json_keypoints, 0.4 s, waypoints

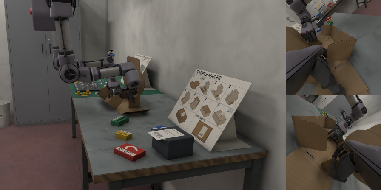R 429 -104 40, 34 21 -92, -5 98 20, 0, tips 16 36 108, 21 49 110, 5 45 62, -12 43 55, -28 40 51. L 365 123 15, 4 -2 -100, -5 100 -2, 96, tips 15 10 123, 26 -105 124, 5 -106 125, -16 -107 122, -39 -101 104. Base. Camera -48 -1474 420, 36 91 -23, 93 -36 3
{"right": {"points": [388.0, -129.2, 150.5, 429.1, -114.2, 38.3, 428.1, -94.7, 42.3], "thumb": [16.1, 35.7, 108.1], "index": [21.0, 49.4, 109.6], "middle": [5.0, 44.7, 62.5], "ring": [-11.8, 43.1, 55.3], "little": [-27.7, 39.7, 50.9]}, "left": {"points": [359.4, 125.2, 135.0, 362.0, 180.5, 13.8, 367.5, 64.7, 16.5], "thumb": [15.2, 10.5, 122.7], "index": [25.9, -105.3, 124.4], "middle": [5.0, -105.8, 125.1], "ring": [-16.1, -106.5, 121.8], "little": [-39.4, -100.7, 103.9]}, "base": [0.0, 0.0, 0.000]}

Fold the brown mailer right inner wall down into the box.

{"right": {"points": [387.5, -127.3, 147.3, 427.7, -111.7, 34.9, 426.6, -92.1, 39.0], "thumb": [20.0, 56.4, 100.1], "index": [20.2, 27.6, 86.4], "middle": [5.0, 44.7, 62.4], "ring": [-11.7, 43.1, 55.2], "little": [-27.5, 39.8, 50.8]}, "left": {"points": [357.1, 124.8, 124.2, 357.7, 183.0, 4.3, 364.0, 67.2, 4.2], "thumb": [17.2, 8.2, 122.8], "index": [25.9, -105.4, 124.8], "middle": [5.0, -101.9, 127.1], "ring": [-16.1, -105.9, 121.7], "little": [-39.5, -101.5, 103.7]}}
